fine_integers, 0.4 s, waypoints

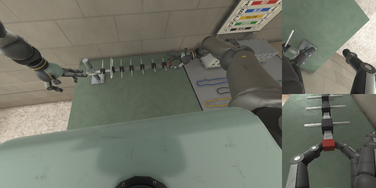R 623 -326 124, 5 87 -49, 100 -3 4, 19, tips 0 -20 143, 23 88 141, 0 17 146, -23 77 145. L 434 347 267, 0 -1 -100, -57 82 -1, 65, tips 0 42 145, 23 -103 129, 0 -41 147, -23 -100 132. Base. Camera 115 -11 703, 43 -6 -90, -14 -99 0
62264,-32603,12413,-15933,-15781,-9790,1922,0,-1989,14323,2303,8820,14059,0,1703,14551,-2303,7743,14487,43362,34678,26667,9382,-29981,199,6535,0,4247,14484,2303,-10305,12865,0,-4058,14655,-2303,-9974,13175,0,0,0

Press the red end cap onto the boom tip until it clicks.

62402,-32793,12314,-15856,-15790,-9776,417,0,1643,12220,2303,8838,14054,0,-3462,10543,-2303,7804,14527,43425,34752,26621,9368,-29977,210,6650,0,4329,14471,2303,-10298,12873,0,-4092,14658,-2303,-10283,12870,3,46,0
